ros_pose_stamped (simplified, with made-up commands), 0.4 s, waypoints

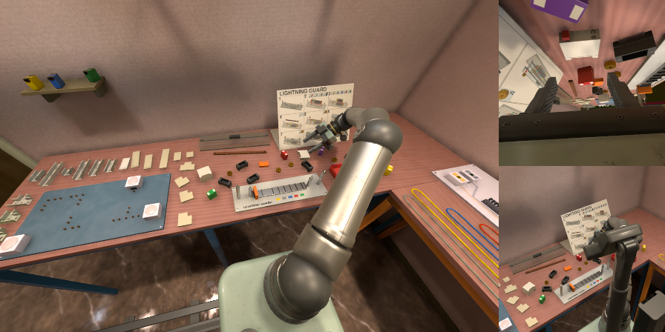R 564 -279 73, 8 70 -71, -99 11 0, 71. Base. Head -12 49. Camera 9 134 631, 65 -13 -75, -20 -98 0
pose: {position: {x: 0.5637, y: -0.2790, z: 0.0734}, orientation: {x: -0.618, y: 0.689, z: 0.253, w: 0.283}}
gripper: {position: 0.0707}
base: {forward: 0.0000, left: 0.0000, turn_left: 0.000}
head: {pan: -0.201, tilt: 0.850}

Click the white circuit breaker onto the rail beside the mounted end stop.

pose: {position: {x: 0.5629, y: -0.2786, z: 0.0172}, orientation: {x: -0.618, y: 0.689, z: 0.253, w: 0.283}}
base: {forward: -0.0001, left: 0.0000, turn_left: 0.000}
head: {pan: -0.200, tilt: 0.850}
